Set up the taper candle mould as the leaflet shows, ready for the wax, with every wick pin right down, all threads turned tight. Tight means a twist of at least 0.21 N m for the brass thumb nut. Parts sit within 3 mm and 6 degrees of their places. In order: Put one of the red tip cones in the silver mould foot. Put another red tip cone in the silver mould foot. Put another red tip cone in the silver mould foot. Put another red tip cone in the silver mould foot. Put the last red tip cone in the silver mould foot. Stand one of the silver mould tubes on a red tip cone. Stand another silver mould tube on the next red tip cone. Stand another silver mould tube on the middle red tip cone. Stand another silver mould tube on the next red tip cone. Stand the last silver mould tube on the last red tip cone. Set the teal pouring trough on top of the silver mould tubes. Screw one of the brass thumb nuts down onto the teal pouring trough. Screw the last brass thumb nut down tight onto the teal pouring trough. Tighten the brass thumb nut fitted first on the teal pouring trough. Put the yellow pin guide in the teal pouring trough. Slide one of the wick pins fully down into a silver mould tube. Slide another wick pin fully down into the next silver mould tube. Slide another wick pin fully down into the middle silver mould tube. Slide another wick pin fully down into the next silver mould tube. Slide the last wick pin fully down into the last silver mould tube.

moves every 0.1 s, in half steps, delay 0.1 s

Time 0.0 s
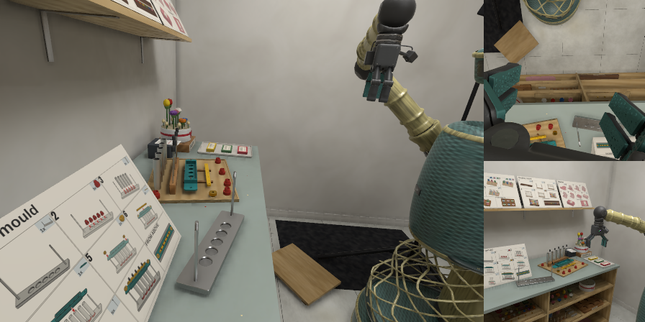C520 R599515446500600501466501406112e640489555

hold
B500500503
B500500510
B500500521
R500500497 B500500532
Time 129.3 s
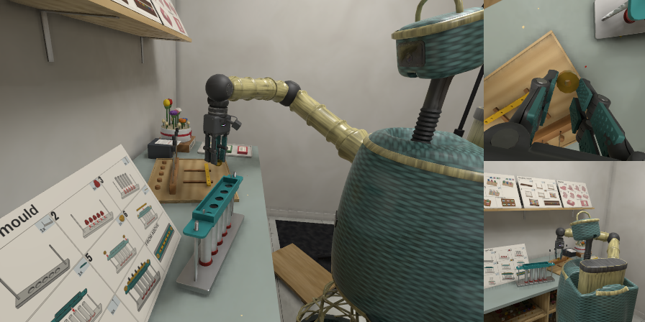C520 R485570462499600500441500420029e557522558

R525418446500472500500
R529428433500470500500
R534450422501468499500e470476459
R537474416500468500500
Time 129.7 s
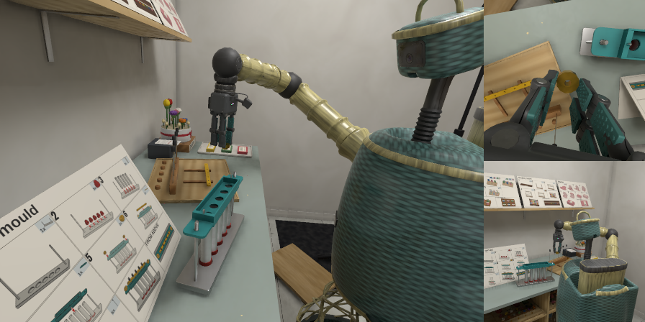C520 R491553449499600500460500408029e553514549

R532504427499474499500
R526524445499480499500
R515532467499488499500
R507530484
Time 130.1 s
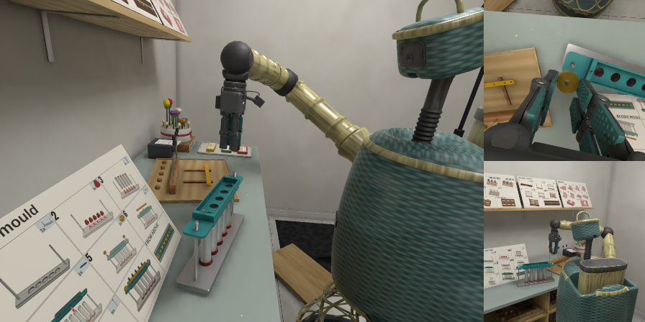C520 R497554435500600500477500403029e547513544

R503518494500498500500
hold
hold
hold
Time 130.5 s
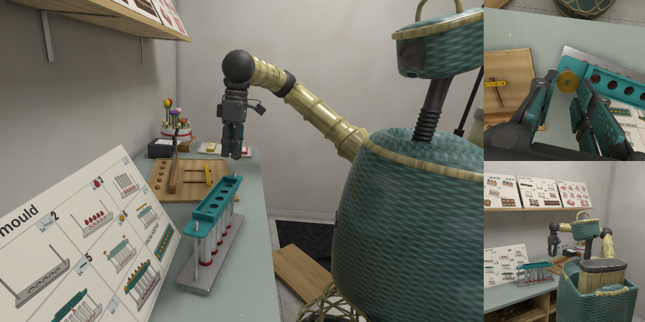C520 R498558434500600500478500402029e547514544

R500512500
R499526499
R499532499
R499530499
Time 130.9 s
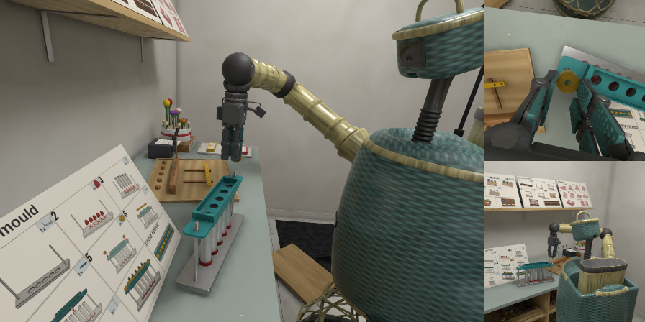C520 R497561434500600500478500402029e546516544

R501524499
R501520499
R500514500
R500512500
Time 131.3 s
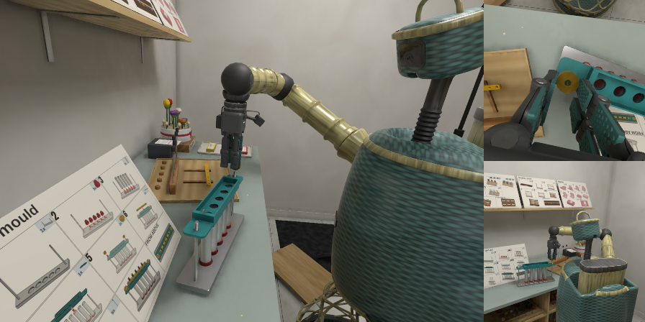C520 R497566434500600500478500402029e545518545

R500510500
R500510500
R501512499
R501514499
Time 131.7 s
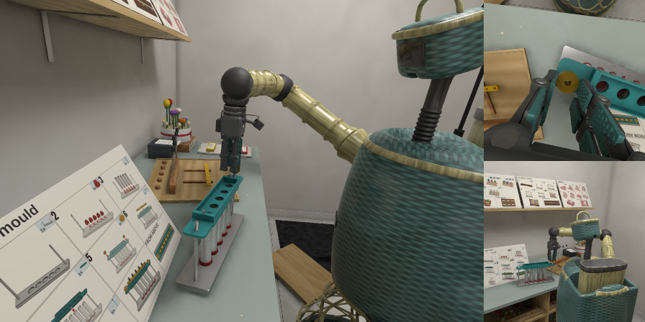C520 R497569434500600500478500402029e545519545

R500512500
R500510500
R500508500
hold
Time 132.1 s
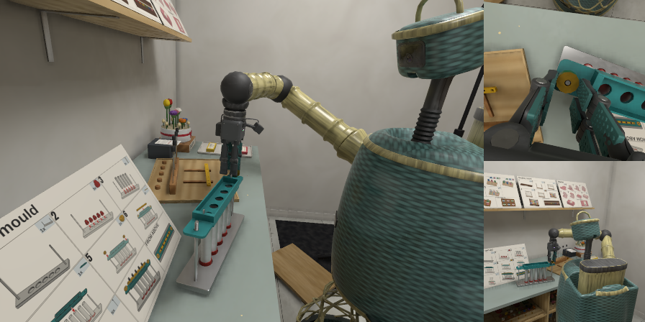C520 R497571434500600500478500402029e544520545

hold
R501504504500544500500
R504504510500588500500
R509504511500606500500e531460502
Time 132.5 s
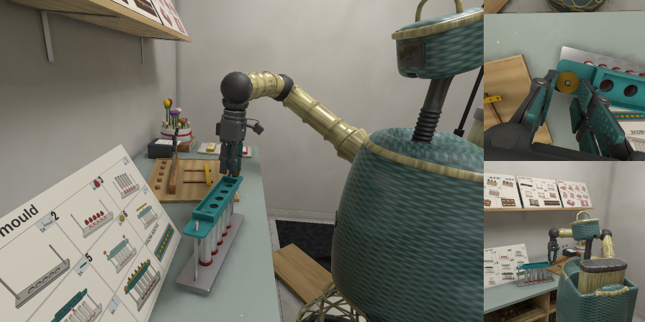C520 R498571435500600500449500414029e547516546

R510504510500606500500
R513504507500606500500
R513504504500606500500
R514502503501606499500
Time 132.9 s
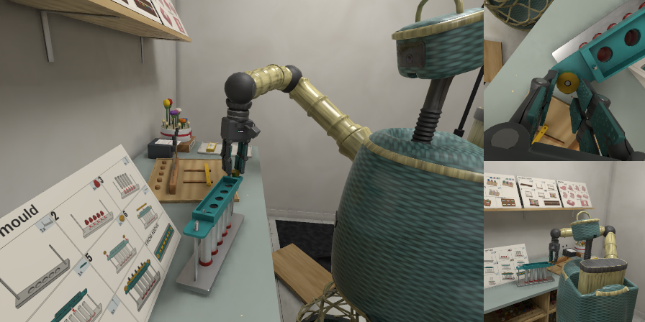C520 R500572437499600500403499477029e555506545

R514502500500606497500
R514502497499604499500
R514502494500604500500
R514500491501606499500
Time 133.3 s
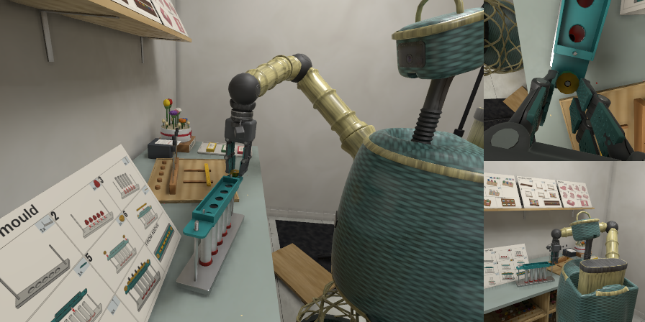C520 R503572437499600500415499553029e562494540

R511500489500606497500
R510500487499604499504
R507500484499604499500
R505500483499606499500
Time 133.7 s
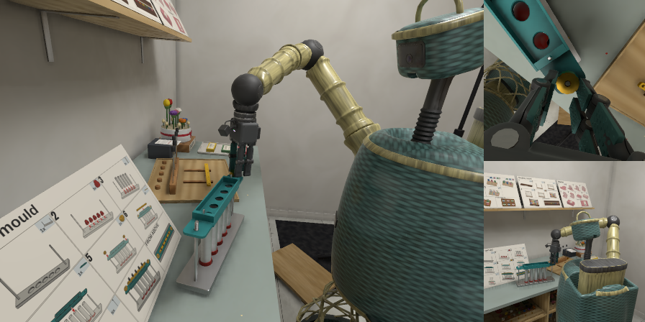C520 R505572434500600500478500598029e569481531

R503500483499598499500
R501500490500562500500
R501500496501514499510
R503500503500458500507
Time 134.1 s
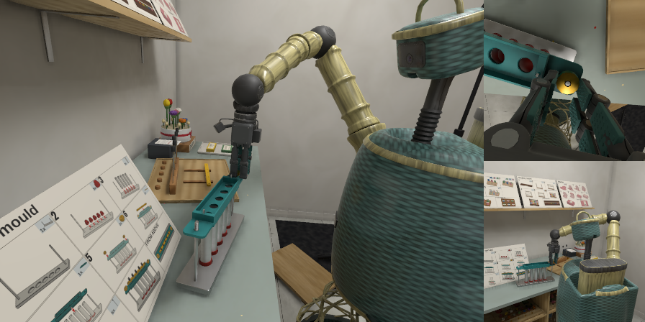C520 R505572433500600501524499597038e573473523

R499502510500416500500
R497502514500398500500
R496500513500394500500
R493500510500394500500
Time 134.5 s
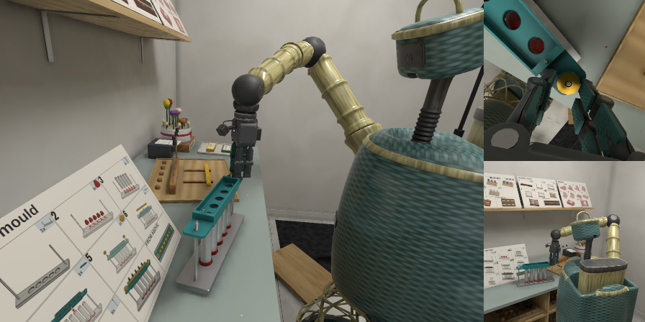C520 R505572435500600500455500589036e567485534

R490500510500394500500
R489502509500396500500
R489500506501396501500
R486500503503394500500e461560523
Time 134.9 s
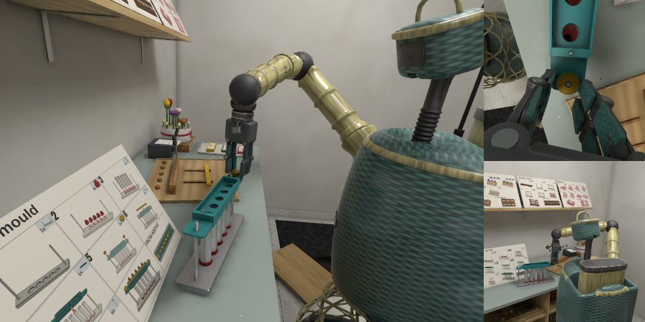C520 R502572437499600500405500531036e560498542

R486500500503394500500
R487504499500396500500
R489502497500396500500
R487500493501394501500
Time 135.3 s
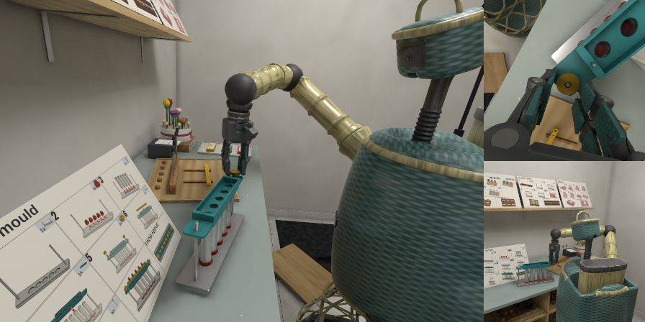C520 R500572437500600500411500454036e552510546

R489500489501394501500
R493500487503394500500e463550500
R494500489503402500500
R497502492500440500500
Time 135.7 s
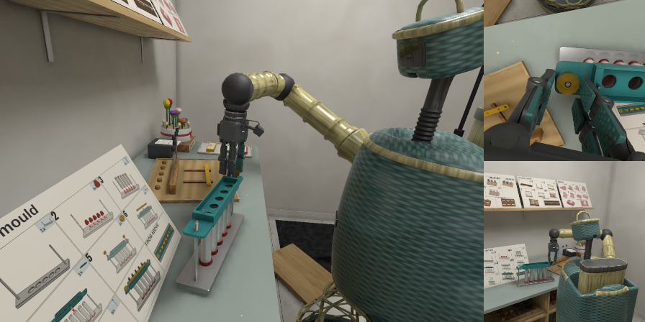C520 R498572435500600500469500405036e544520546

R500500497500486500489
R504500504500540500500
R506500508500584500500
R509502511499604499500
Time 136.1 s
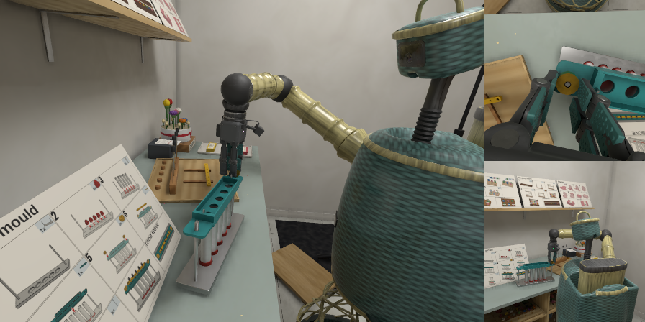C520 R498572435500600500449500414029e547517546

R510502510499606499500
R513500507500606500494
R513500504501606499500
R514500503500606497500e530452487
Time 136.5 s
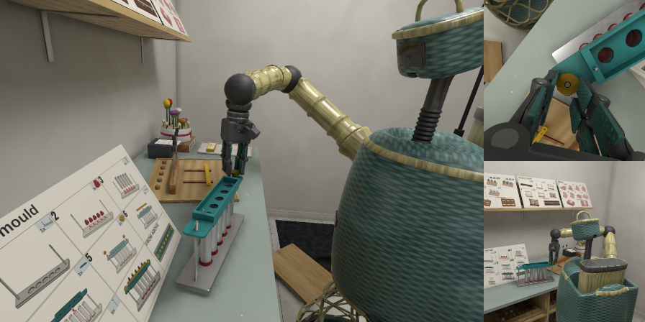C520 R500572437499600500403499476029e554506545

R514500500499606499500e531452485
R514500497500606500500
R514500494501606499500
R513500490500604497500
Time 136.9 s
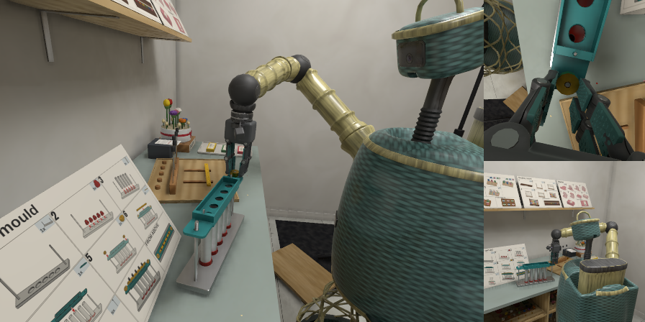C520 R503572437499600500415499553029e561495541

R511500489499604499500
R510500487499604499500
R507500484499606499500
R505500483499606499500
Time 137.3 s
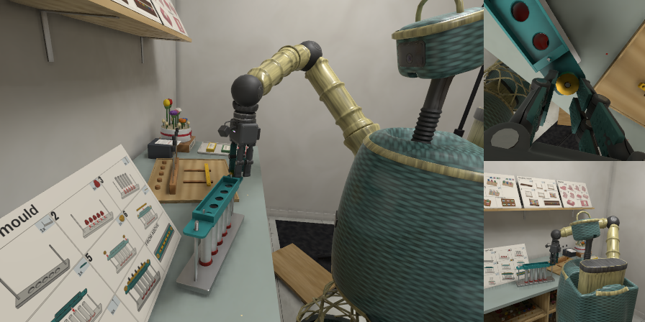C520 R504573434499600500478500598029e568482532

R504498484499598499500
R503498489499560499500
R503498494500514500510
R503498503500458500507
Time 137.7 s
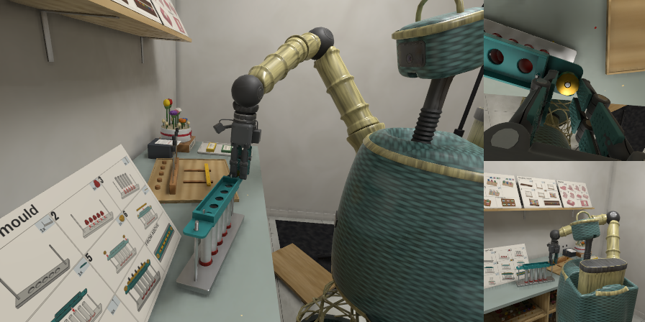C520 R504573433499600500524500597029e572474524

R503498508500414500500
R497502514500396500500
R495502514500394500500
R493500510501396499500
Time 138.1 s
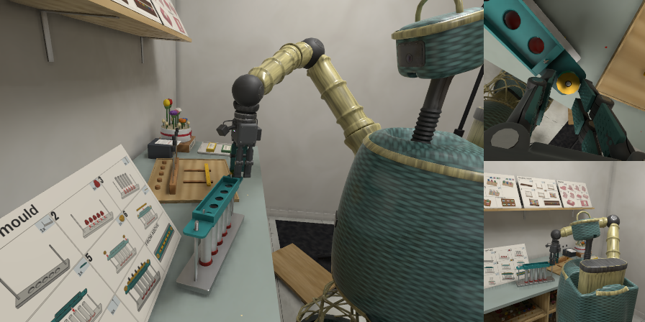C520 R504572435499600500455500589036e566486535

R492500509501396499500
R489502509500394500500
R487502507500394500500
R486500503501394501500
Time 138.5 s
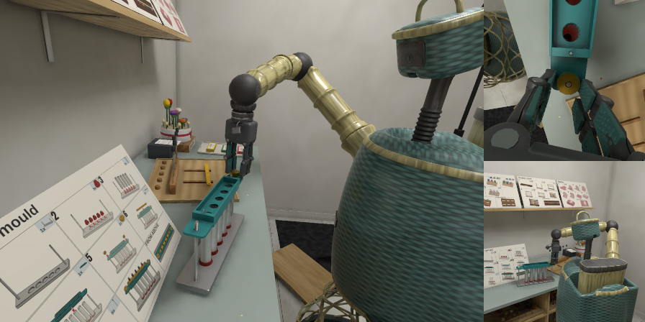C520 R502572437500600500405500531036e559499543

R486500500501396501500
R487502499501396501500e463558515
R487502496500394500500
R489502492501394499500
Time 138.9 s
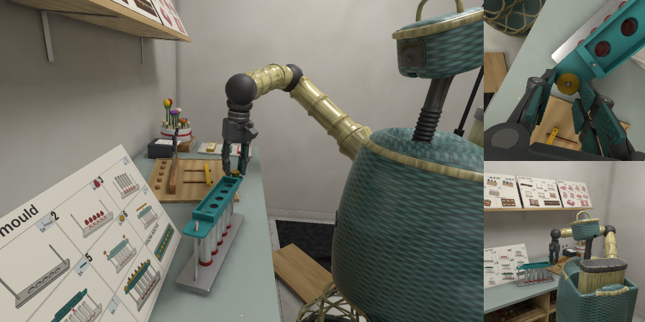C520 R499572437500600500411500454036e551511546

R490500490503394500500
R493500487501396501500
R494502489500402500500e469546498
R497502492500438500500e479532499
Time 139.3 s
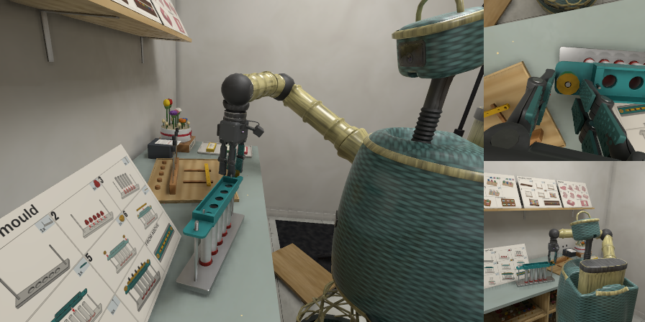C520 R498572435500600500469500405036e544521546

R499500496
hold
R501500499500500500500
R500500500
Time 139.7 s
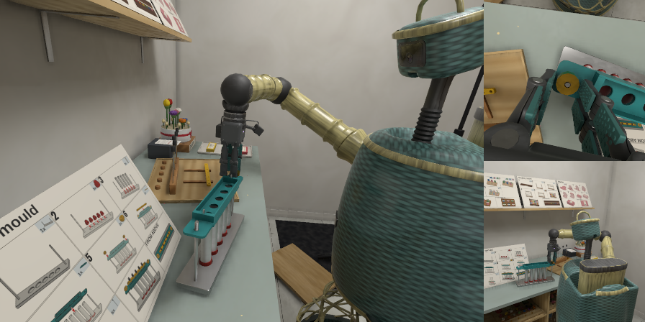C520 R497572434500600500478500402036e543522546

hold
hold
hold
R501500504500544500489
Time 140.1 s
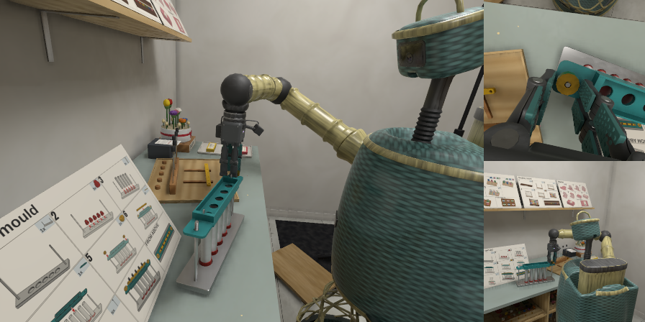C520 R497572434500600500478500402036e543522546

R504500510500588500500
R509498511500604500500
R511498508499606499500
R513498507499606499500
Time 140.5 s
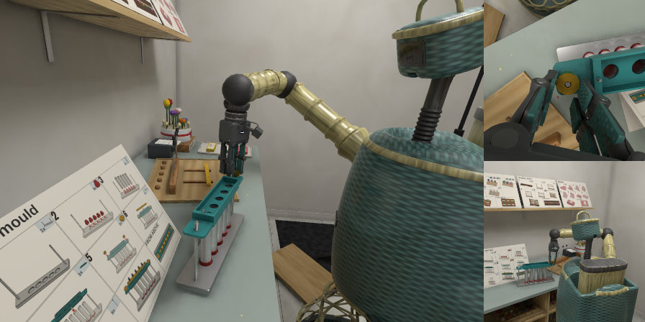C520 R499573436500600500419500441029e550513546

R514498503500606500493
R516498501500606500504e531452488
R516498498499604499500
R516498496499604499500
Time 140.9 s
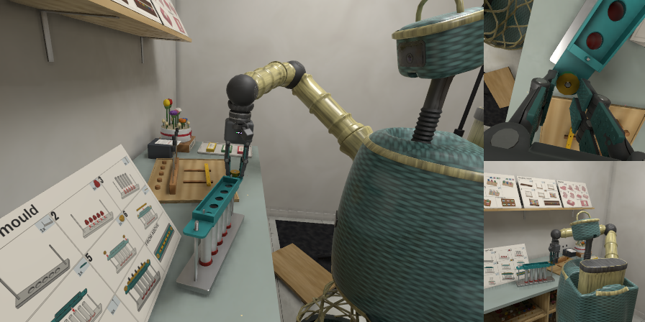C520 R502573437499600500401499516029e557502544

R513498493499604499500
R513498490499606499500
R511498489499606499500
R508498486499604499500
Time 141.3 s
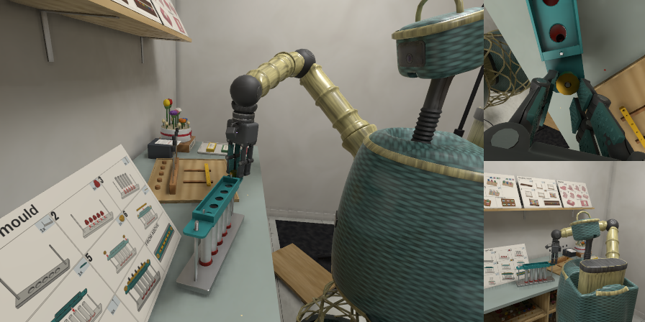C520 R504573436499600500443500582029e564489537

R507498484499604499500
R505496483499606499500
R503496483499598499500
R501496490500560500500
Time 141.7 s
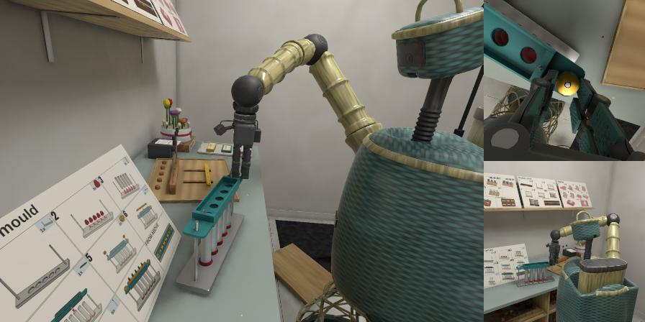C520 R505573433500600500516500599029e571476526

R501496496500514500510
R503496503500460500506
R503498508500416500500
R497502514500396500500
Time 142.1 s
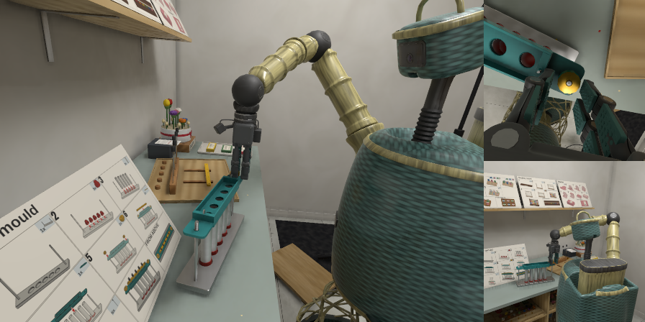C520 R505572433500600500494500600035e569480530

R495502514500394500500
R493500510501394501500
R492500509501394501500
R489502509500396500500
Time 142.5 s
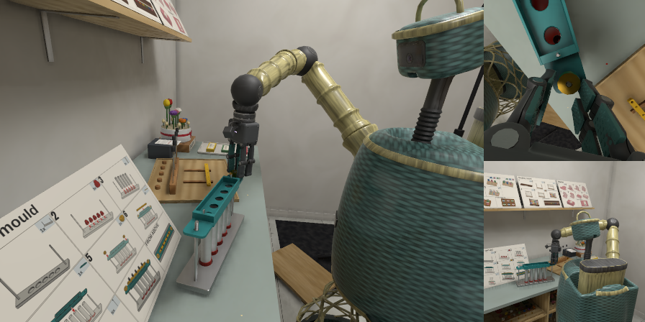C520 R504572436499600500424499565036e562493540

R487502507501396499500
R486500503503394500500
R486500500501394501500
R487502499500394500500e465560516
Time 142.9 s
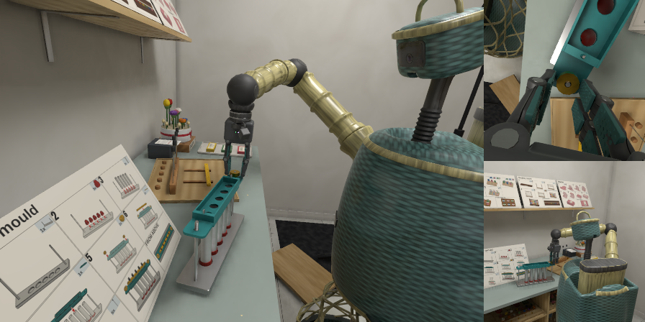C520 R501572437500600500400500491036e555505545

R487502496500394500500e463558512
R487502493500396500500e465552505
R490500490501396501500e466546500
R493500487501394501500e466546498
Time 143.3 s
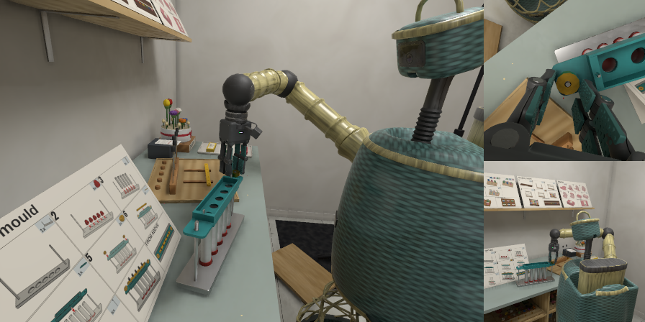C520 R498572436500600500436500423036e547517546

R494500489503402500500e469542495
R497502492501438499500e482524496
R500500497500486500490e496504499
R504498504500542500500
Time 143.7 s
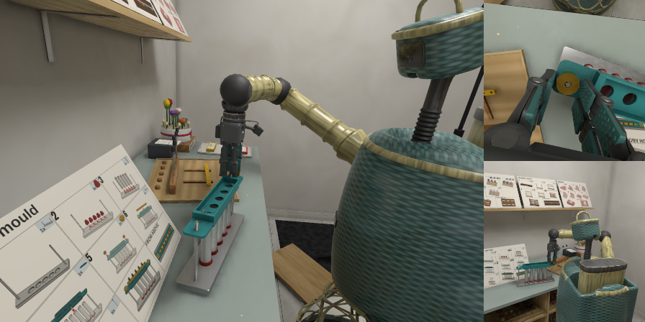C520 R497573434500600500477500403032e543522546

R506500508500584500500
R507500510500602500493
R510500510500606500500
R513500507499606499500
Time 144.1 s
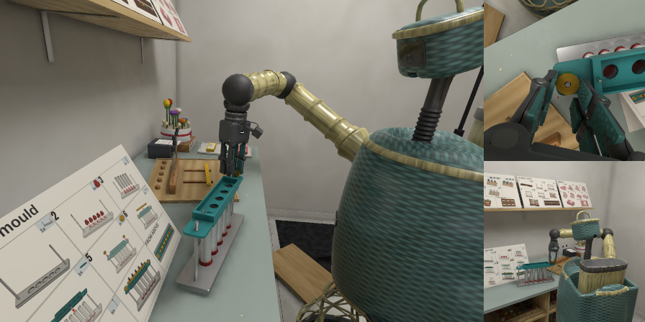C520 R499573436500600500420500441029e550513546

R513500504499606499500
R514500503500606500500e531452488
R514498500501604499500
R514498497500604497500
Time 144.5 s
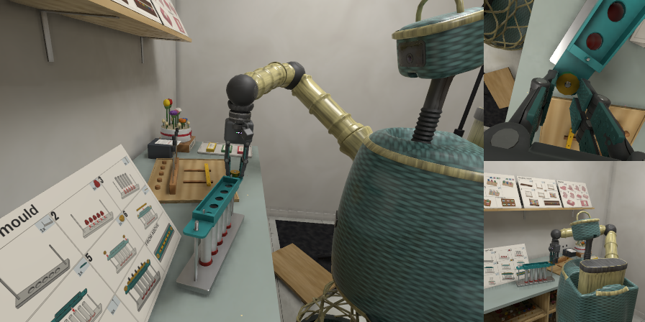C520 R502573437499600500401499516029e557502544

R514498494499606499500
R513498490500606500500
R511498489499606499500
R510498487499604499500
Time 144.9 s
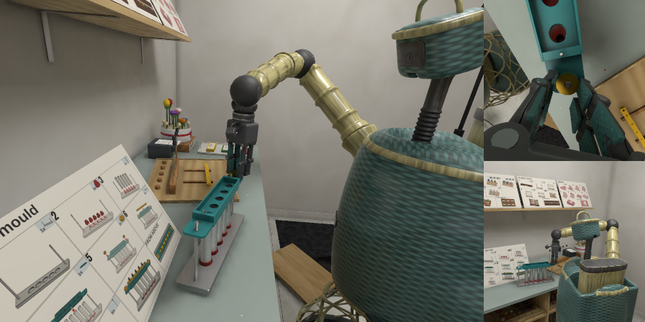C520 R504573436500600500443500582029e564490537

R507498484499604499500
R505498483500606497500
R503498483499598499500
R501498490500560500500
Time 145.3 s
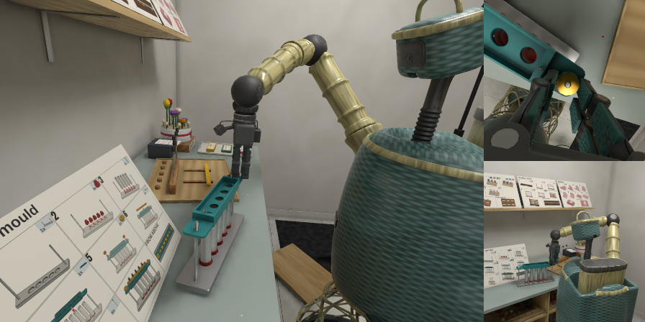C520 R505573433500600500516500599029e570477527

R501498496500514500510
R501498501500458500506
R500498508500416500500
R497500514500398500500
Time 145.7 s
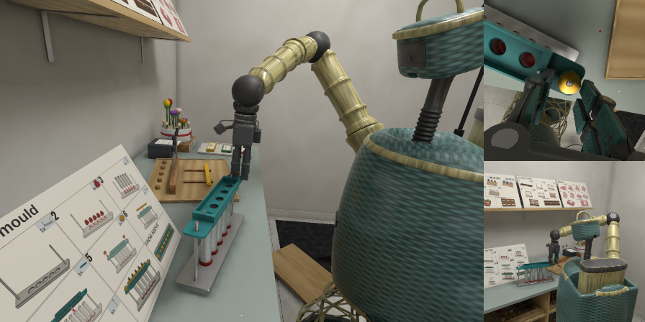C520 R505573433500600500494500600035e568480530

R495500514500394500500
R494500511500394500500
R492502511501394501500
R489502509501394501500
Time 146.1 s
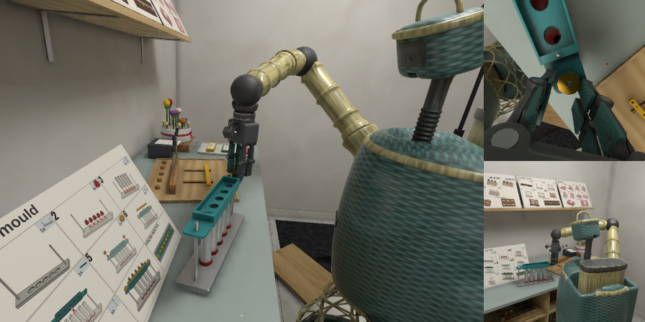C520 R504573436500600500424500565035e562494540

R487500504500394500500
R487500502501396499500e464562523
R486502500501396501500
R487502499500394500500
